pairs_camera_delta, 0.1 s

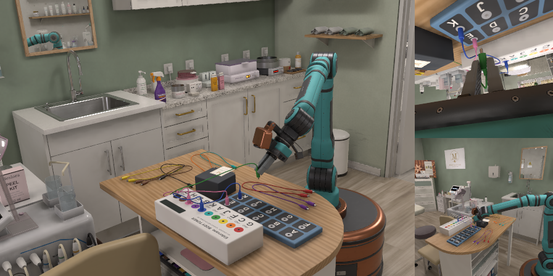R 187 115 1510, -63 77 -2, 37 28 -89, 12. Base. Camera 740, -6 -95 -32

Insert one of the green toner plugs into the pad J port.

position x=+27 y=+20 z=+1 rotation rx=-3.8 ry=-8.8 rz=+4.0 grip=-12 | base forward=+0 left=+0 turn_left=+0.0
